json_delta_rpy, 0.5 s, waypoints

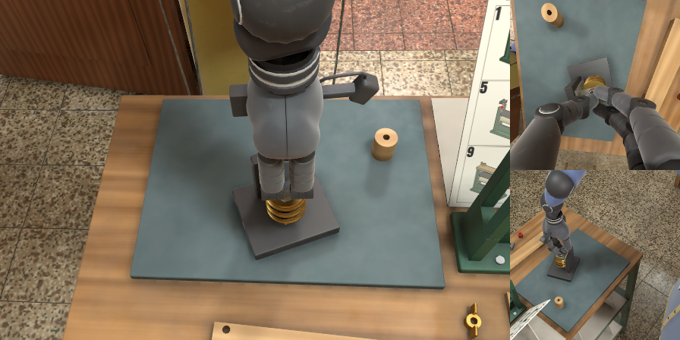R 627 -130 139, -1 0 -100, 96 -28 -1, 0, tips 0 -6 176, 15 7 177, -15 7 178. Camera 907 -217 642, -50 9 -86, 29 95 -7

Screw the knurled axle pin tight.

{"arm": {"position": {"x": -0.1, "y": -0.4, "z": -10.9}, "rotation": {"roll": 0.0, "pitch": 0.0, "yaw": -10.2}, "thumb": {"thumb_x": 0.0, "thumb_y": 2.0, "thumb_z": -1.1}, "index": {"index_x": 0.0, "index_y": -2.1, "index_z": -1.1}, "middle": {"middle_x": 0.0, "middle_y": -2.1, "middle_z": -1.1}}}
